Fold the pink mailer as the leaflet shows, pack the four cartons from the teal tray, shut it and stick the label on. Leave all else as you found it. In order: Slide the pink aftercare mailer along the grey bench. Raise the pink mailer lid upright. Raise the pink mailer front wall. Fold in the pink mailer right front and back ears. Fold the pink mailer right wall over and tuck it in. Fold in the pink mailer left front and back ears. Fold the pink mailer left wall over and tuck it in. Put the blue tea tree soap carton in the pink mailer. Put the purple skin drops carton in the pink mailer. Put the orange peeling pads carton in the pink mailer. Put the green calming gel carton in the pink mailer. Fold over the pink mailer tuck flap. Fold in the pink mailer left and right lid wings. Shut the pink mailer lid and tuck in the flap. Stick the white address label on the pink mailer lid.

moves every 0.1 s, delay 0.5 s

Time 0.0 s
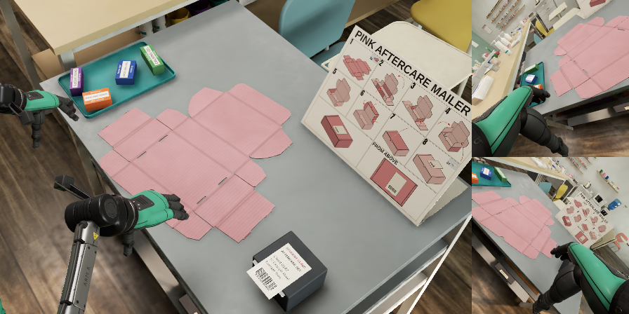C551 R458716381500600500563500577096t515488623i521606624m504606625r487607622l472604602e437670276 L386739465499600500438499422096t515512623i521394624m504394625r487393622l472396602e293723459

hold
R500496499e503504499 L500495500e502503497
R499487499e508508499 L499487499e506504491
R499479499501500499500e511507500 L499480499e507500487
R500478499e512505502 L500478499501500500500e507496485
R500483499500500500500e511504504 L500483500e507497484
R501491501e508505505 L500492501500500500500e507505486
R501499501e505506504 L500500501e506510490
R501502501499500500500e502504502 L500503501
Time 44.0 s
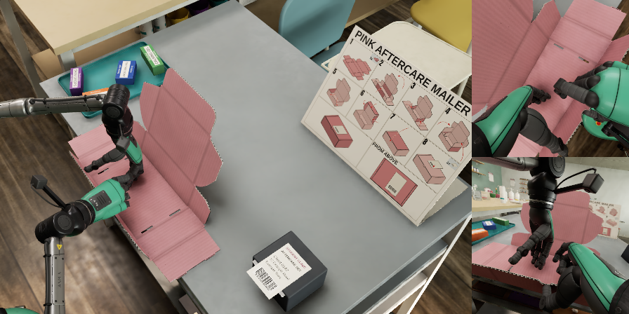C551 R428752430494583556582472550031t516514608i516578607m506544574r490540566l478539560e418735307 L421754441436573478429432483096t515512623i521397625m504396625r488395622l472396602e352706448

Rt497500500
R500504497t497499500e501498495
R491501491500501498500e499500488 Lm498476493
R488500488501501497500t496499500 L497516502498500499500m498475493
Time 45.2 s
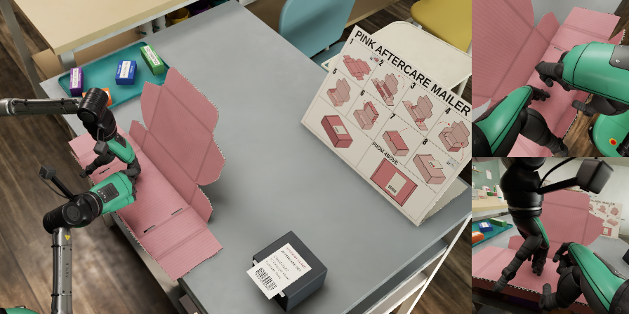C551 R429751430494583555583473549030t515516607i516578607m506544574r490540566l478539560e419734308 L419757440459590484413456480096t515513623i521395625m504395625r489377615l472396602e335715459

Lt500493501
Rt500499500 Lt501487502
hold
Rt501499500
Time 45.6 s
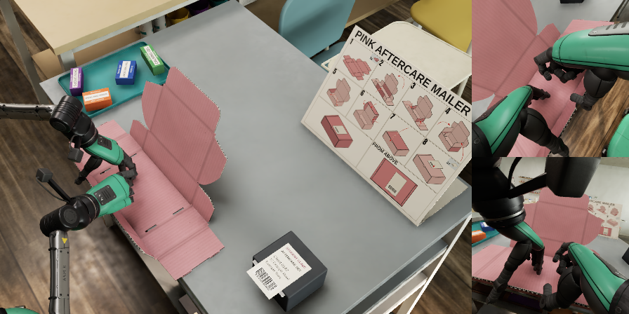C551 R428751430494583556582472550030t514516607i516578607m506544574r490540566l478539560e418734307 L417759440470594486408467479096t516513623i521395625m503389624r488388620l472396602e328718461

hold
hold
hold
hold
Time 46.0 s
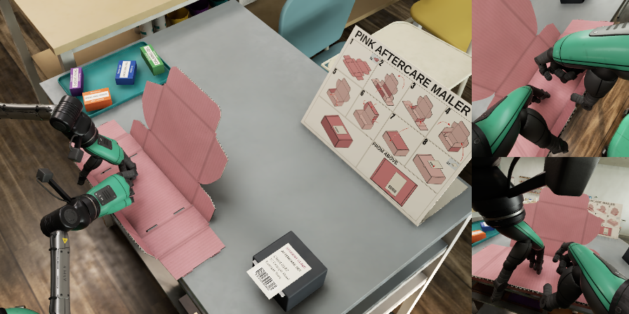C551 R428751430494583555582472550030t515516607i516578607m506544574r490540566l478539560e418734307 L417759440470594485408467479096t517506624i521395625m503389624r488393622l472396602e328718461

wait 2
R502494499
R503487495500499503500
R511492484501495509500
R520500473502491515500
R524505467503489518500
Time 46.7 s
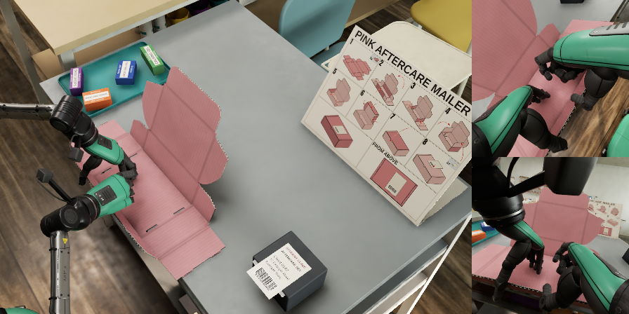C551 R428751430494583555582472550030t515515607i516578607m506544574r490540566l478539560e418734307 L417759440470594485408467479096t517505624i521395625m504388624r488393622l472396602e328718461

R523505469503490518500e508465462
R516503481502494512500
hold
R503502501
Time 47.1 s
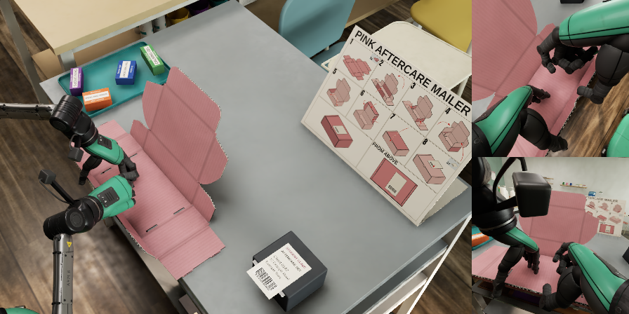C551 R430748424485582556582479554030t515515607i516578607m506544574r490540566l478539560e420731302 L417759440470594485408467479096t517505624i521395625m504388623r488393622l472396602e328718461

hold
R503502502500500500500
hold
R502508498 Lt500498501m500492499
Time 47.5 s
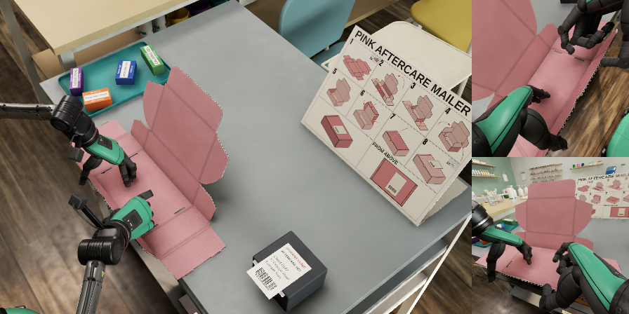C551 R436748413463574556578493562030t515515607i516578607m506544574r490540566l478539560e423719288 L417759440470594485408467479096t517504624i521395625m503387623r488393622l472396602e328718461

R500518491 Lt501500500i500499500m501500500
R503521492 Lt500501500m500499500
R510515503 Li500499499m500499500
R515508511 Lt499500501
R516503514 Lt499500501
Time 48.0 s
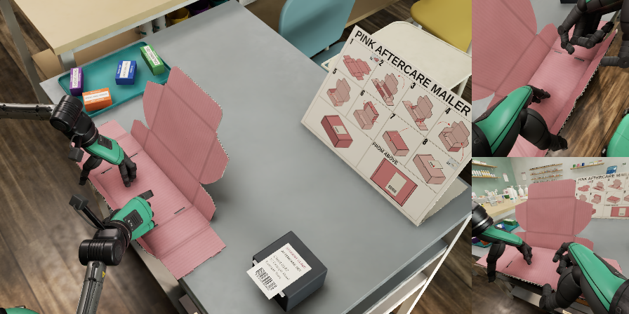C551 R436749413463574556578492562030t515515607i516578607m506544574r490540566l478539560e423719287 L417759440470594485408467479096t517505624i521395625m504387623r488393622l472396602e328718461

R514500511t500501500 L497512501t499500500i500499500m500497501
R508500506 Lm499496501
Rt500501500 Lt500501500m499495502
Lm499494502
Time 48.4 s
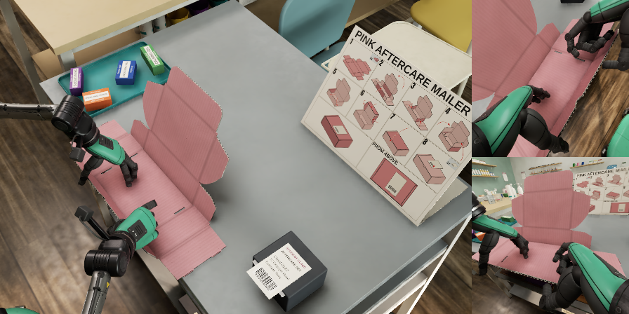C551 R439755413462574556578493562031t515515607i516578607m506544574r490540566l478539560e423720287 L417759440470594485408467479096t518509624i521395624m504390622r488393622l472396602e328718461

hold
Rt500501499 Lm499494501
Lm499493500
hold
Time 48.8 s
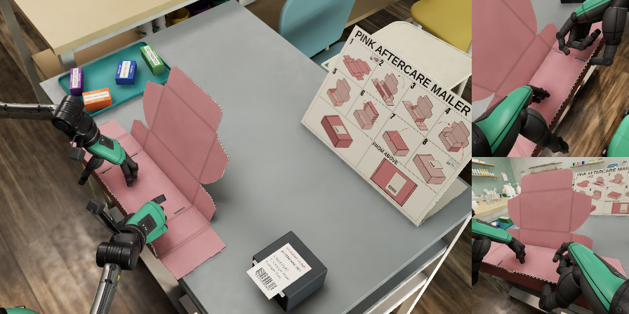C551 R442755415462574556578493562031t516515607i516578607m506544574r490540566l478539560e423721290 L417759440470594485408467479096t517509624i521394624m504390622r488393622l472396602e328718461

Lm499492500
hold
Lm499491499
hold
Lm499490499
Lm499490498
hold
Lm499489498
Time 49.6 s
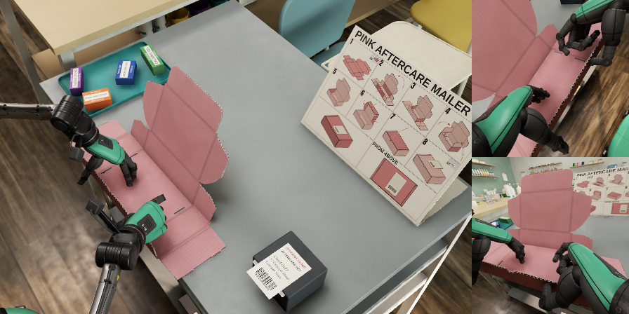C551 R442755415463574556578492562030t516516607i516578607m506544574r490540566l478539560e423721290 L417759440470594485408468479096t517509624i521394624m503389623r488393622l472396602e328718461

hold
Lm499489498
Lm499488498
hold
Lt502493501
Lt503481501
Lt504474501
Lt503475499
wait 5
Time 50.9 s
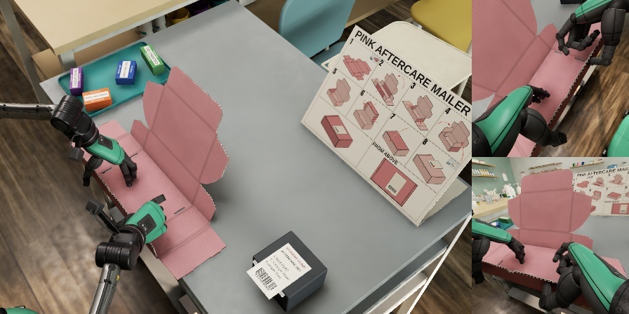C551 R442755415463574556578492562030t516516607i516578607m506544574r490540566l478539560e423721290 L417759440470594485408468479081t521487626i521394624m503389624r488393622l472396602e328718461

hold
R505502499500500501500i500501500
R517502483499499505500t498494509i499506509
R531503467499499509500t498490512i499507511
R539503473500501507500t498491510 Lm499488498
R538504491500503503500t500497503 Lt499500501
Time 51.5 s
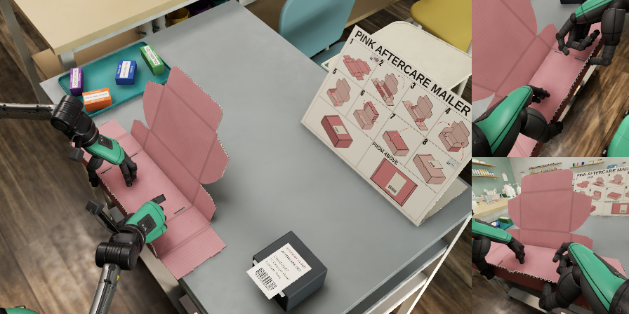C551 R442755415463574556578492562030t516516607i516578607m506544574r490540566l478539560e423721290 L417759440470594485408468479070t522476624i521394624m503389624r488393622l472396602e328718461

R530504516499510501500t500502499 Lt498499501
R518502534499517501500
R497501539500518500500t500505499 Lt500499500
R485500532500515500500t502505499 Lt501500499
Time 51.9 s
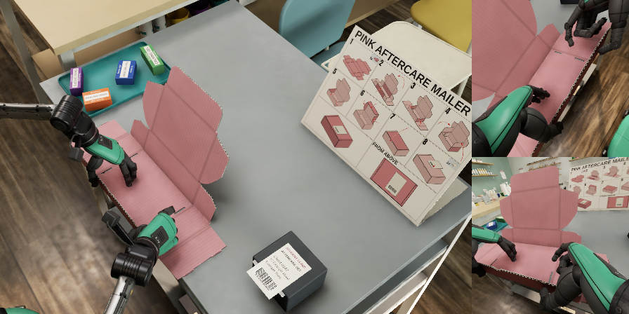C551 R452755405457571556578499562043t514506618i515585618m506544574r490540566l478539560e424715285 L417759440470594485408468479071t522476624i521394624m503388624r488393622l472396602e327718461

R500501509500506500500
R523501487500497500500t503501500 Lt500499498
R537502475500491500500t502499500 Lt499498498
R541502474500487500500t500498500 Lt498498499
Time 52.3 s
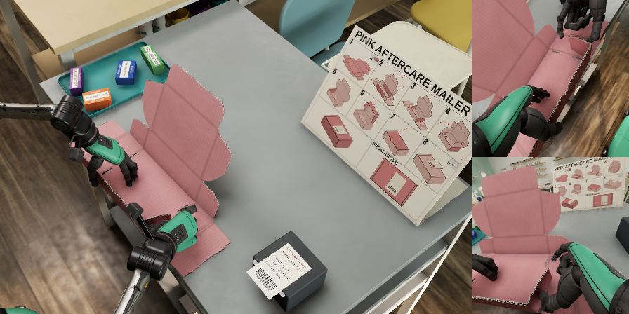C551 R460756413465571562587501549042t513507617i515585618m506544574r490540566l478539560e425718291 L417759440470594486408468479071t521476625i521394624m503386623r488393622l472396602e327718461

R543502478500486499500 Lt498498500
R541500483501486499500 Lt498498501
R525500491501491500500
R509501498
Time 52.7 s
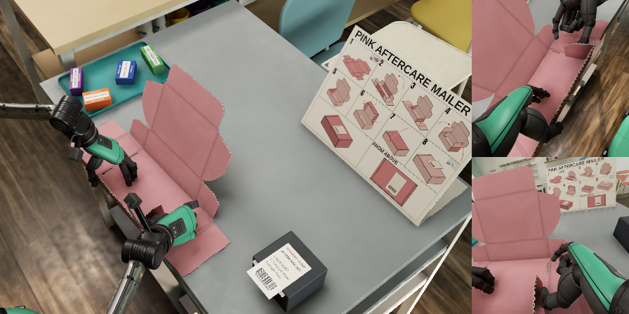C551 R465756413466571562588500547039t516510617i515585618m506544574r490540566l478539560e426718293 L417759440471595486408468479072t522476624i521394624m503386623r488393622l472396602e327718461

hold
hold
hold
hold
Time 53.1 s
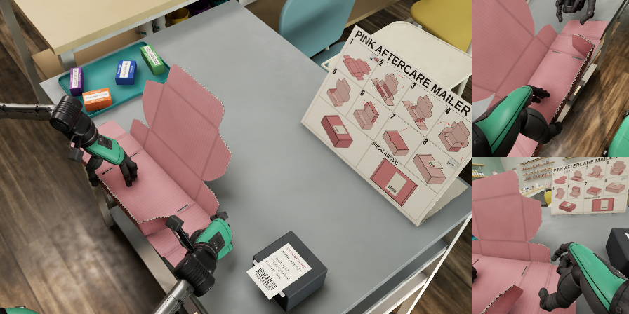C551 R480755404457571556579500561040t515509617i515585618m506544574r490540566l478539560e428717297 L417759440471595486408468479071t521476624i521394624m503386623r488393622l472396602e327718461

R502503502
R502504502
hold
hold
hold
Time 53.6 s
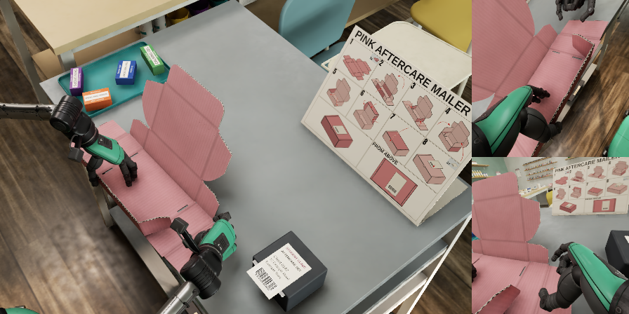C551 R480755404456571556578499562040t515509617i515585618m506544574r490540566l478539560e428717298 L417759440471594486408468479071t520475624i521394624m503385623r488393622l472396602e327718461

R504502505489498495500
R505502508478496489500
R506501509473495487500
R506502508473496486500
R507502508473496486500
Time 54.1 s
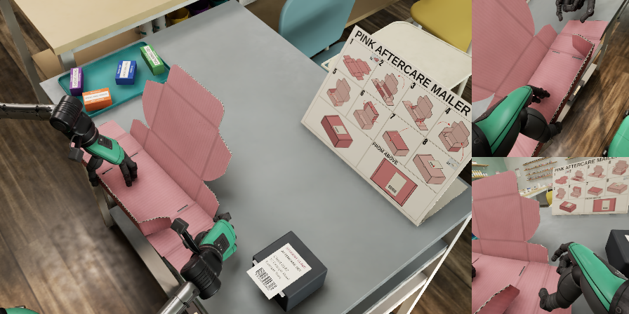C551 R480756404456571556578499562040t515509617i515585618m506544574r490540566l478539560e428718299 L417759440471594486408468479071t520475624i521394624m503385623r488393622l472396602e327718461

R507503508473496486500
R506504509473496486500
R505506509474495487500e503484539
R504511508476496488500
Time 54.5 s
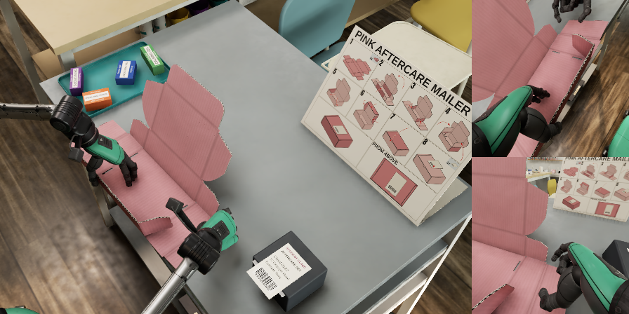C551 R481757405464587533575506565040t515509617i515585618m506544574r490540566l478539560e432712305 L417759440470594486408468479071t520475624i521394624m503385623r488393622l472396602e327718461

R503516506480497490500
R498518500488498494500
R493516494
R490511489499503500500 L500513502497502506500
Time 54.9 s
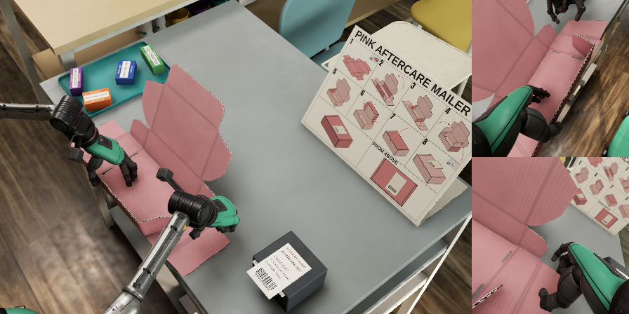C551 R485757406483598495574516565040t515509617i515585618m506544574r490540566l478539560e435705319 L417759440470594486408468479071t520475624i521394624m503385623r488393622l472396602e327718461

R488509486499506501500 L503513503498503506500
R487509485499507502500i501500501 L505513505498504506500
R489507486500508503500 L505514505498504506500
R497499493506506506500i502494501
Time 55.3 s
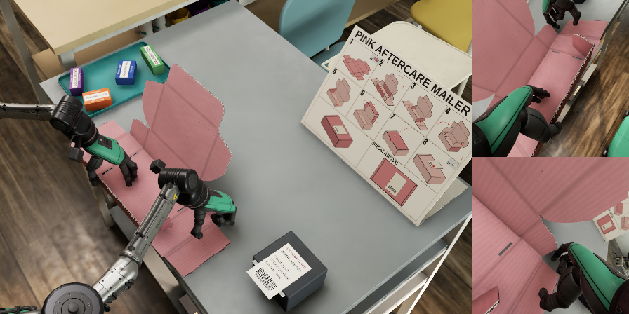C551 R485762407498594467574524563040t515509617i515585618m506544574r490540566l478539560e434703331 L417759440471594486408468479071t520475624i521394624m503386623r488393622l472396602e327718462

R505492500513503509500i502490501
R508491503520503511500i502489500 L499513501
R507495503526503512500i501491500
R507499502528503512500i500501500e496508469
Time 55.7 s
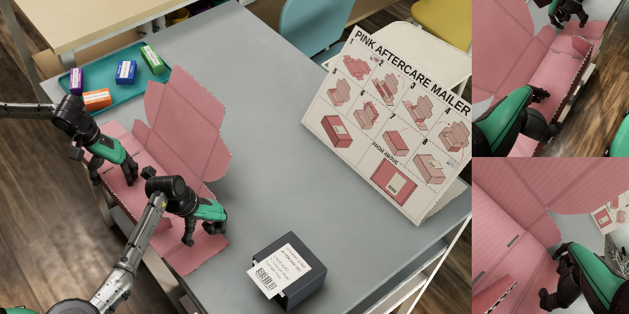C551 R480762402498595469579521557044t515509617i513592618m506544574r490540566l478539560e435704322 L418759441470594487407468483070t520476624i521394624m503388624r488393622l472396602e329718461

R507501501529504512500i499503500
R507502502529504513500
R506503502529504512500
R507503501529504512500
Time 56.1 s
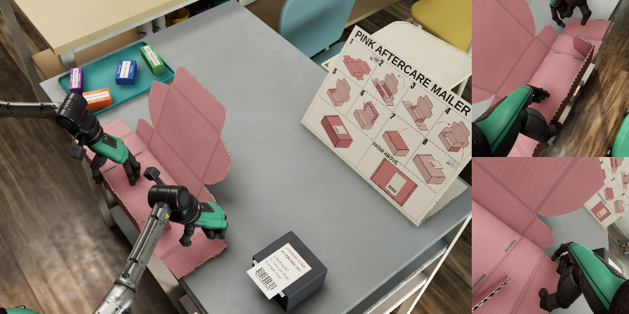C551 R481760402485598491580518557039t515509617i516583618m506544574r490540566l478539560e435706312 L419759441470595487407468484069t520476624i521394624m503389624r488393622l472396602e329718461

R507504501527504511500
R506504501517503507500
hold
hold
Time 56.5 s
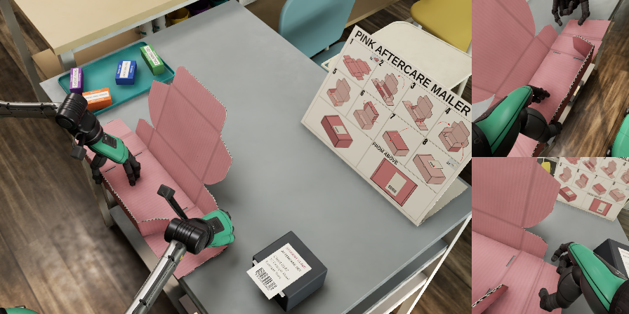C551 R481759404470592527581509558040t515509617i515585618m506544574r490540566l478539560e433710304 L419759441470594487407468484069t520476624i521394624m502389624r488393622l472396602e329718461

hold
R506502514500497500500
R508503526500495500500
R497502530500496501500
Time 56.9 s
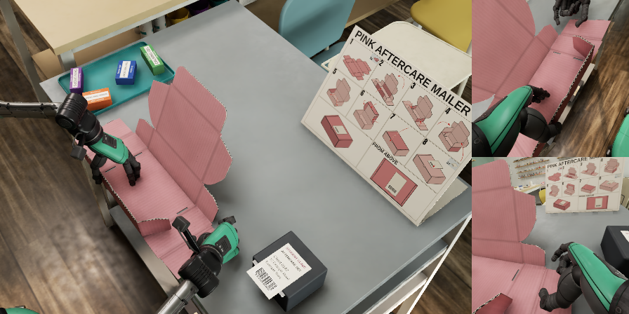C551 R483759405461571558583500556040t515509617i515585618m506544574r490540566l478539560e428717299 L419759441470594487407468484069t520476624i521394624m502389624r488393622l472396602e329718461

R484500525
R478497513e501496491 L495513499
R477496501 L492513496
R475496493 L490513494
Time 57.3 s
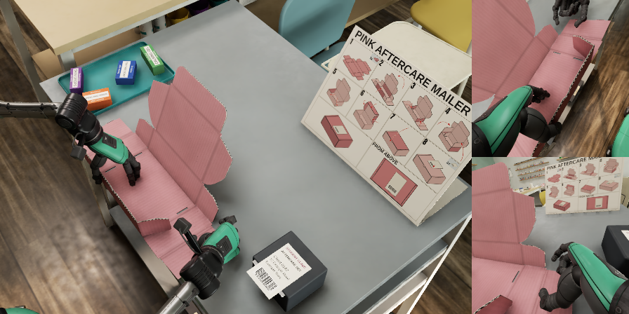C551 R483759407460571558582500557040t515509617i515585618m506544574r490540566l478539560e429718302 L419759441470594488407468484069t520475624i521394624m502389624r488393622l472396602e329718461

R473496491 L490513494497501506500
R474495494 L492513496t500501500
R474495497500499500500 L495513497t499502501
R475501499i501497500 Lt499503501
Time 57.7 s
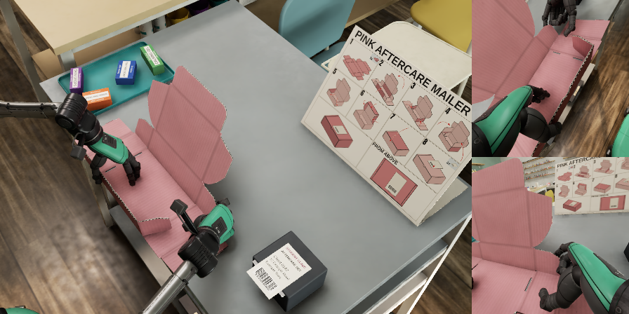C551 R477758416458571557580500559041t515509617i515586618m506544574r490540566l478539560e429717304 L418759441470595488407468484070t520475624i521394624m501386623r488393622l472396602e328718461

R479507501
R487507502
Rt500499501
hold
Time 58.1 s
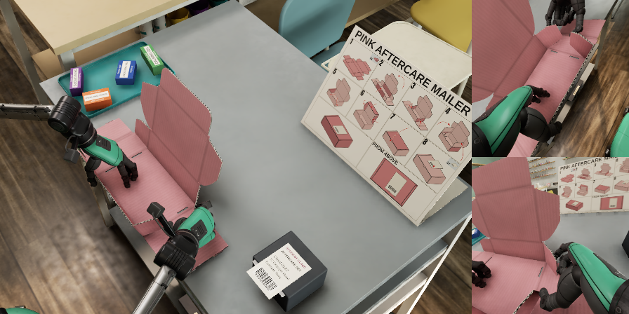C551 R466755413458571557580500560041t515509617i514587618m506544574r490540566l478539560e428715295 L416759440471595488406469484075t520475624i521394624m499377620r488393622l472396602e326719462

hold
Rt501499500
hold
R502500501t501500500
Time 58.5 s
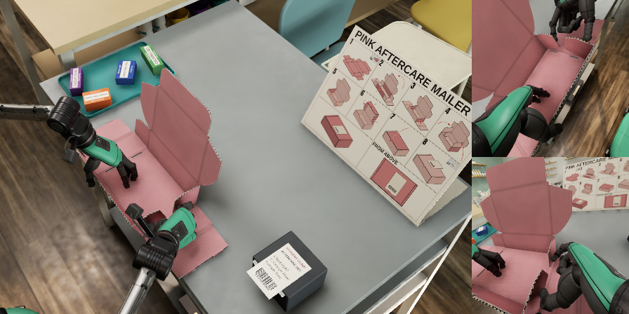C551 R458756412458571557580499560040t515509617i515585618m506544574r490540566l478539560e427715292 L416759439471595488406469483078t519478625i521394624m498377620r488393622l472396602e326719462

hold
hold
Ri500501500
hold
Rt501498502i500504504
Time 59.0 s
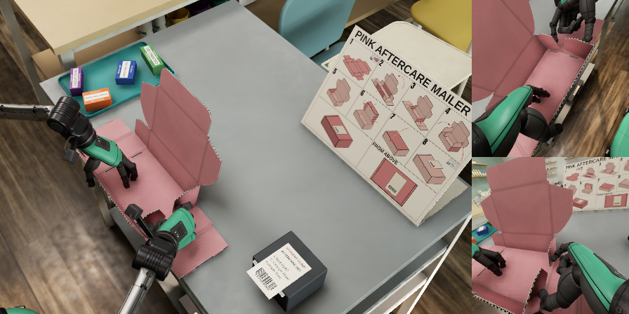C551 R458757412458571557580499560041t515508618i515585618m506544574r490540566l478539560e427715292 L416759439471595488406469483078t519478625i521394624m498377620r488393622l472396602e326719462

R500501505500501500500t501493507i500510508
R499499509500502500500t502486506i501515505
R498498511500503501500t501485503i502511501
R497499511500503501500t499489499
